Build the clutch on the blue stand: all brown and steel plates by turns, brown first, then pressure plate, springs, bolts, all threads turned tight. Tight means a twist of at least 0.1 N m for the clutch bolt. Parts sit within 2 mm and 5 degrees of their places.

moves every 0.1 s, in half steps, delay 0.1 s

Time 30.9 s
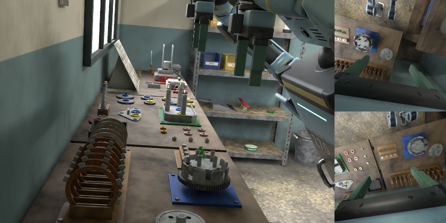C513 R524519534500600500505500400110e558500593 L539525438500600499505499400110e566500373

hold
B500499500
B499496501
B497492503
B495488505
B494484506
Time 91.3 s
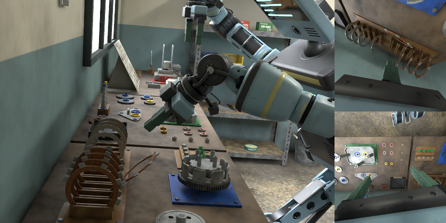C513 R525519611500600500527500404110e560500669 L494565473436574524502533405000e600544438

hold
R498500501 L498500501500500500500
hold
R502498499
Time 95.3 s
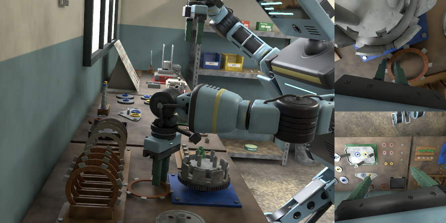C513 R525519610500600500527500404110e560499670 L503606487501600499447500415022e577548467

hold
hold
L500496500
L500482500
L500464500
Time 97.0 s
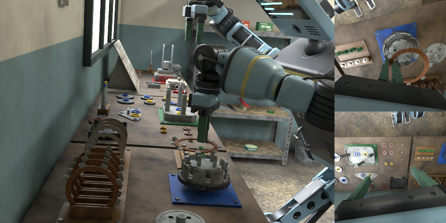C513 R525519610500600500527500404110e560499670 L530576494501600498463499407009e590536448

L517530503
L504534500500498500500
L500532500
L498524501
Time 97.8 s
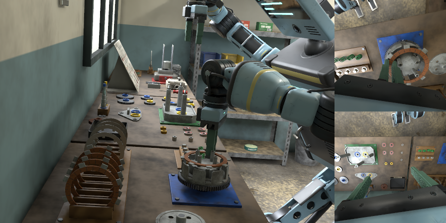C513 R525519610500600500527500404110e560499670 L535585495501600498466499406009e592541445

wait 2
L501504502501500502500
L503508501502500504500
hold
L500502500
hold
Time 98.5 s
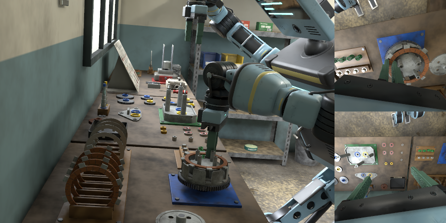C513 R525519610500600500527500404110e560499670 L536587495500600499466499406009e593542445

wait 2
L500500500
L500502500500498500510
L500502500500498500505
L500500500
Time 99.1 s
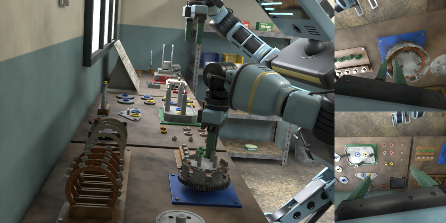C513 R525519610500600500527500404110e560499670 L535587495500600499467499406016e593542445

L499490498
L499476498
L500458500
L501452502e497470503
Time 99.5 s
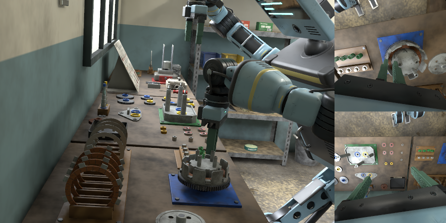C513 R525519610500600500527500404110e560499670 L535583495500600499467499406014e593541445

L501462502
L500476500
L500488500
hold
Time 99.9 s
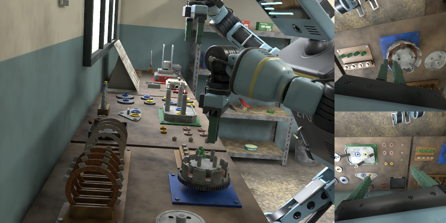C513 R525519610500600500527500404110e560499670 L535576495500600499467499406014e592537445

hold
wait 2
L493482503502500504510
L480466509502496508500
L452472525502490519500
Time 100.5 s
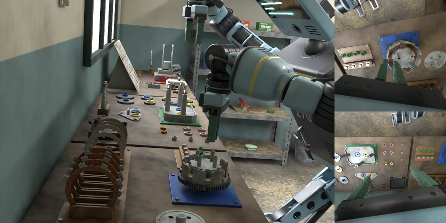C513 R525519610500600500527500404110e560499670 L535575495499600500467499406024e592536446

L426490536505486529500
L414502542505484535500
L412506543506484537500
L412506543506484537500e475504531
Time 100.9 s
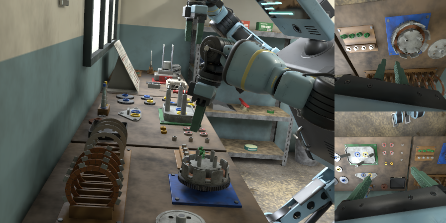C513 R525519610500600500527500404110e560499670 L521571502480598501476496403024e587535451

L412506543505482535500
L411506541503482536500
L413510540504484538500
L413510540506484537500
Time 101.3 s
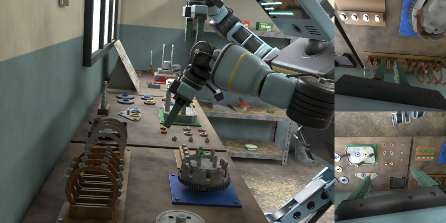C513 R525519610500600500527500404110e560499670 L505572510459591500488495401024e582537459

L414512538507484534500
L422514532505486529500
L434518524502490523500e480514542
L442528514502494514500
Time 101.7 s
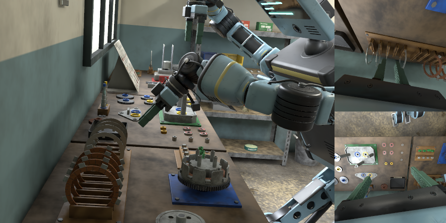C513 R525519610500600500527500404110e560499670 L484575518436577496502497400024e576542468

L449534504502496508500
L460536499
L471530500
L484516499
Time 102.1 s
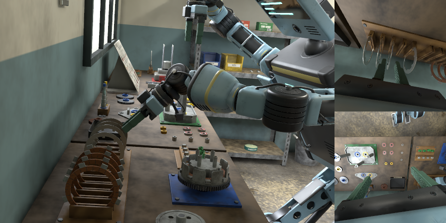C513 R525519610500600500527500404110e560499670 L474582520431572495506498400024e573545476

L493506499
hold
hold
hold
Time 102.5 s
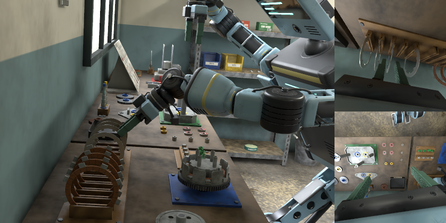C513 R525519610500600500527500404110e560499670 L471584520431572495506498400024e572547478

L500498500501500502500
L500498500501500502476
hold
hold
hold
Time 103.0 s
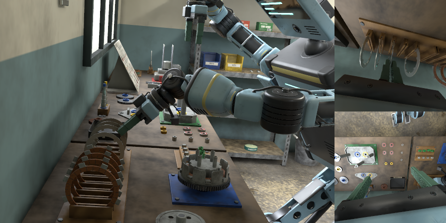C513 R525519610500600500527500404110e560499670 L471584520430571495506498400006e573547478

hold
L500498500
L500492500
L498468501
L504446500502500499500
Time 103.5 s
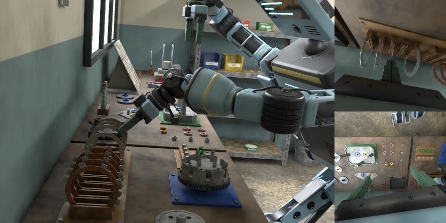C513 R525519610500600500527500404110e560499670 L471583520430571495506498400000e573546478

L529436495512502497500e512468464
L556442487526504495500
L570452479534506493500
L573464477538506491500
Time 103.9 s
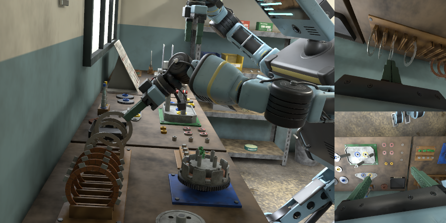C513 R525519611500600500527500404110e560499670 L475573519431573500505504400000e575541470

L572474475537506489500
L571478472537506489500
L568484466538506491500
L568486462538506491500
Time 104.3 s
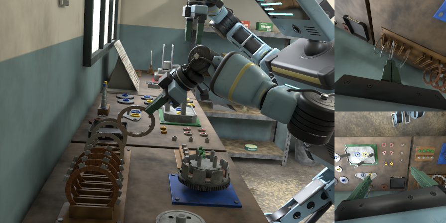C513 R525519611500600500527500404110e560499670 L492565513437573525502534406000e585545454

L567492458538506491500e568524433
L564494453538506491500
L562500449536506492500
L561502450536506492500
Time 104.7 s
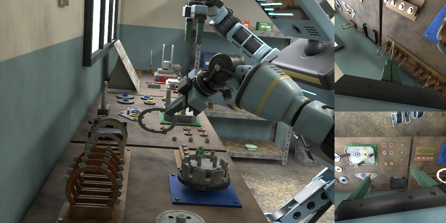C513 R525519610500600500527500404110e560499670 L506562505442567547501558418000e599551440

L558504449538506491500
L554504446538506491500
L554508444536506492500
L550512446536506492500
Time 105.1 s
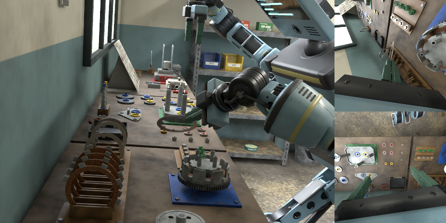C513 R525519610500600500527500404110e560499670 L519563494448555566502578437000e615558431

L545514446537506489500
L543518445537506489500
L541522446536506492500e549522493
L537530447533506491500e542520496
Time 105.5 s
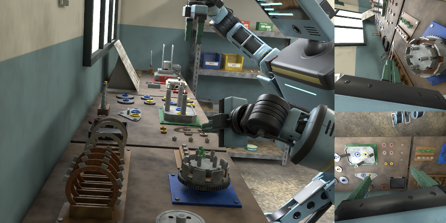C513 R525519610500600500527500404110e560499670 L530566482454538581505592460000e629564427

L527542459525504493500
L517554475518504496500
L508550488510502498500
L503538497
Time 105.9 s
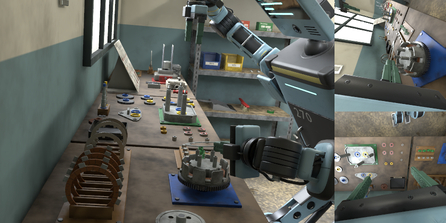C513 R525519610500600500527500404110e560499670 L536575474458523588508597479000e636569427

L500522500
hold
hold
hold
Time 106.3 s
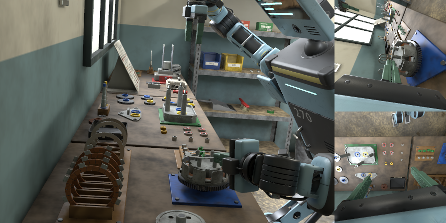C513 R525519610500600500527500404110e560499670 L536580473459522588509598480000e636572428

L501500502
hold
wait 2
L500510500
L498520501
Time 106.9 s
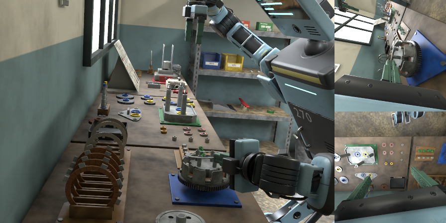C513 R525519610500600500527500404110e560499670 L536580473459522588509598480000e636572428

L499522503
L498518501
L500514500
L501510497
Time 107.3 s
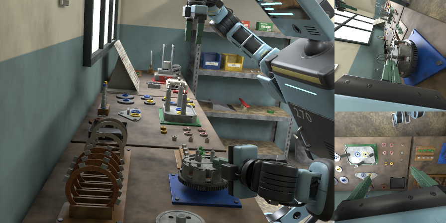C513 R525519610500600500527500404110e560499670 L536584473459522588509598480000e636573429

L503504492
L506498489
L505496487
L505496487498500501500
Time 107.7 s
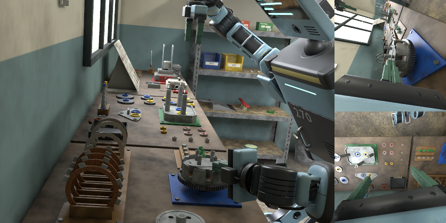C513 R525519611500600500527500404110e560499670 L536586473459522589509598480000e636574429

hold
hold
L510494478
L513492467
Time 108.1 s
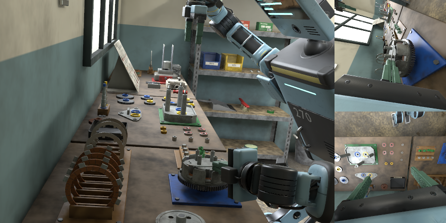C513 R525519611500600500527500404110e560499670 L536586473459522588509598480000e636574429

L516490459
L518484452500498500524
L517456455498498501500e514466483
L507432481496500500500
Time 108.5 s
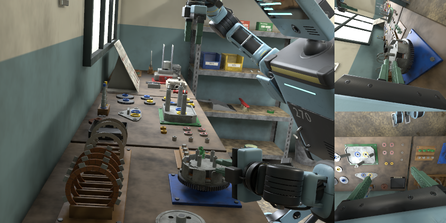C513 R525519610500600500527500404110e560499670 L539583468458522588509598480017e638573428

L481418507485498500500
L463422511473496504500
L453438508466494507500
L451458507464494508500
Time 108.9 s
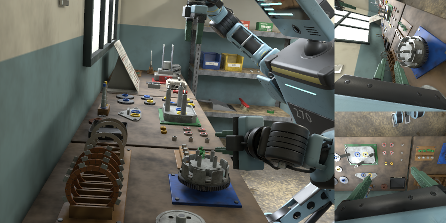C513 R525519611500600500527500404110e560499669 L534567468456534584508594466024e635565426

L450470506462494509500
L448474502462494509500
L448480498462494509500
L449484495462494509500
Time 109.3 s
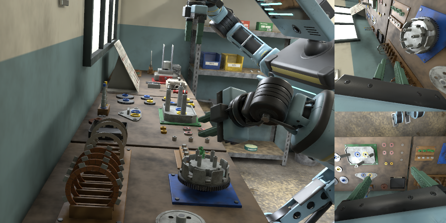C513 R525519610500600500527500404110e560499670 L523560469451552570504581442024e624558427

L448486493462494509500e459464512
L448488493463494511500
L448490493463494511500
L447496491462494509500
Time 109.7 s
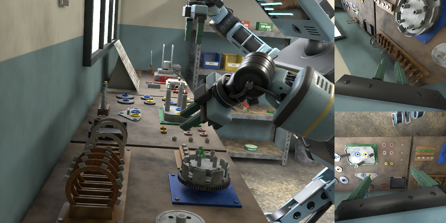C513 R525519610500600500527500404110e560499670 L512558467444566551502562422024e614551430

L447502491462494509500
L446510494463494511500
L446518497463494511500
L444526497462494509500
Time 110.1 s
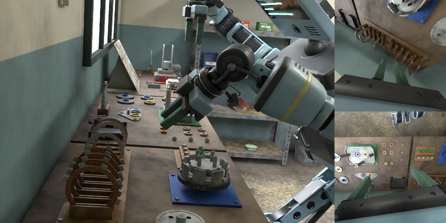C513 R525519610500600500527500404110e560499670 L500559465438573529502538408024e606547435

L443540500462494509500
L442550503463494511500
L442558503465496510500
L444558502470496507500e465510534
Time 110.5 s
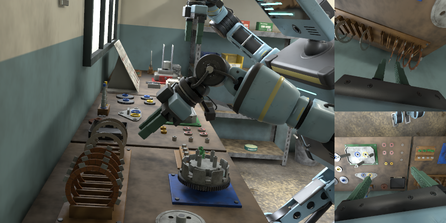C513 R525519610500600500527500404110e560499670 L488568465433574506504512401024e597547441

L447554500480496505500e469512534
L453546500488498503500e471512533
L464540499e478514528
L474530497498500501500e483510521
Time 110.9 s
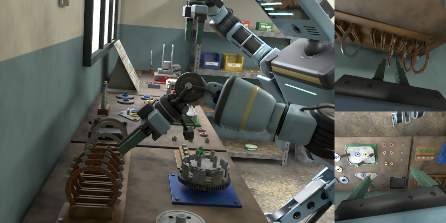C513 R525519610500600500527500404110e560499670 L477579465431572495505498400024e590549448

L484516499e492506512
Le497500503
hold
L500500500
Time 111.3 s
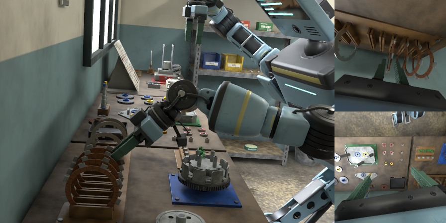C513 R525519610500600500527500404110e560499670 L475582465431572495505498400024e588551451

hold
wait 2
L502502499
L502502499500500500476
hold
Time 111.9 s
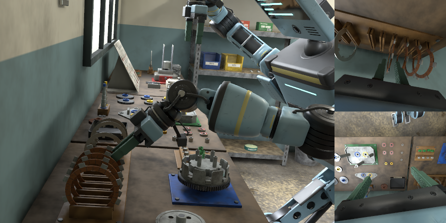C513 R525519610500600500527500404110e560499670 L475582465431572495505498400024e588551451

L500500500
hold
hold
hold
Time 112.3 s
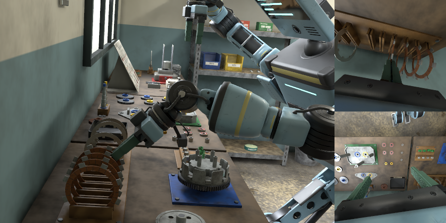C513 R525519610500600500527500404110e560499670 L475582465431572495505498400002e588551451

L500492500
L500470500
L504446500504500498500
L527440501514502496500
L554444497526504495500
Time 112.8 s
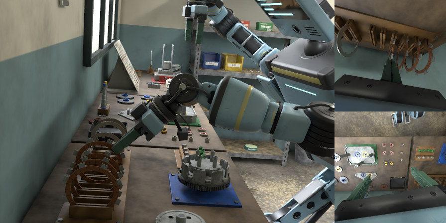C513 R525519610500600500527500404110e560499670 L475576465431572495505499400002e587548451

L569458492534504493500
L572470493538504491500
L570480498537506489500e550504457
L568482499537506489500
